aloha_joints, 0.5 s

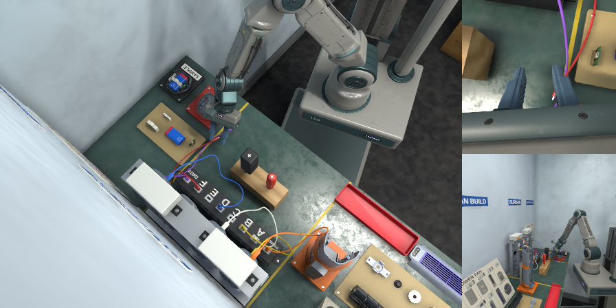R joints 79 31 19 128 -102 -21 -133, 366 -348 81, 57 -2 -82, -7 -100 -3, 32. Torso joints 464. Camera 804 -52 1351, -30 -17 -94, -37 93 -5
[1.373, 0.544, 0.327, 2.238, -1.781, -0.368, -2.326, 0.29, 0.464]

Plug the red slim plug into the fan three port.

[1.293, 0.473, 0.310, 2.292, -1.565, -0.138, -2.131, 0.29, 0.464]
